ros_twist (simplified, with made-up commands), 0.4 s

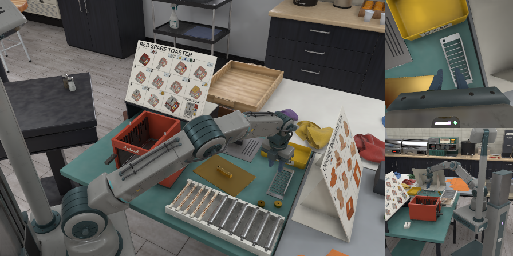R 761 118 81, 15 9 -98, 46 -89 -1, 30. Base. Camera 136 -634 913, 28 77 -58, 94 -35 0

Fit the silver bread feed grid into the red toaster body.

twist: {linear: {x: 0.097, y: -0.083, z: -0.067}, angular: {x: 0.05, y: -0.05, z: 0.45}}
gripper: {position: 0.030}
cmd_vel: {linear: {x: 0.000, y: 0.000}, angular: {z: 0.000}}
